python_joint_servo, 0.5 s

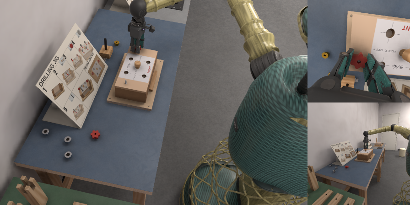R joints 133 71 44 109 -79 -81 -131, 655 -487 133, 0 0 -100, 29 96 0, 38. Torso joints 590. Base. Camera 560 636 1115, -2 -61 -79, -99 -7 7
arm.servo_j([2.317, 1.239, 0.767, 1.896, -1.384, -1.419, -2.293])
arm.gripper.move(0.038)
torso.move(0.590)
base.move(0.000, 0.000, 0.000)

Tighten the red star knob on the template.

arm.servo_j([2.325, 1.235, 0.753, 1.897, -1.382, -1.411, -1.816])
arm.gripper.move(0.028)
torso.move(0.591)
